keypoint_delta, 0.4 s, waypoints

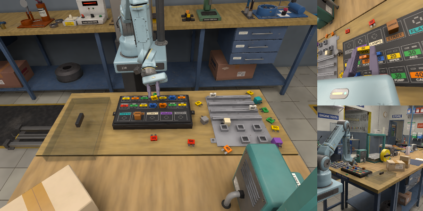R -56 520 660, 9 53 -84, -97 26 6, 26. Base. Camera 1485, -3 66 75, 100 5 0

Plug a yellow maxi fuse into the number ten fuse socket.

R544538562469472481485452477 B500500500
